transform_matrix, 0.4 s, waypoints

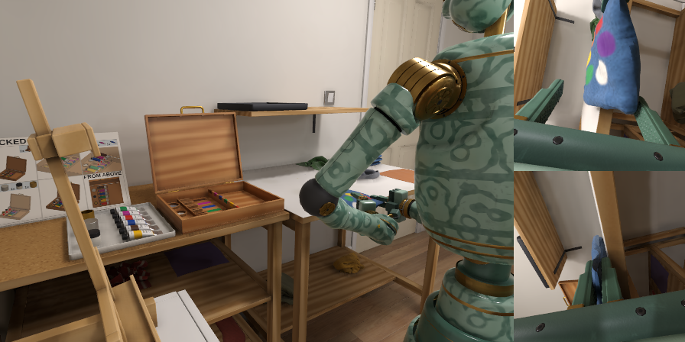R 442 -75 14, 99 16 -3, -3 -1 -100, 8. L 405 62 12, 93 -37 -6, -5 2 -100, 92. Base. Camera -382 841 397, 87 -44 -23, -45 -89 0
right matrix: 0.156 -0.032 0.987 0.442 -0.988 -0.008 0.156 -0.075 0.003 -0.999 -0.033 0.014; gripper: 0.008
left matrix: -0.369 -0.051 0.928 0.405 -0.929 0.021 -0.369 0.062 -0.001 -0.998 -0.055 0.012; gripper: 0.092
base: 0.000 0.000 0.000

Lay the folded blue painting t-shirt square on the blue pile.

right matrix: 0.156 -0.031 0.987 0.442 -0.988 -0.008 0.156 -0.075 0.003 -0.999 -0.032 0.014; gripper: 0.004
left matrix: 0.010 -0.043 0.999 0.432 -1.000 -0.002 0.010 0.055 0.002 -0.999 -0.043 0.007
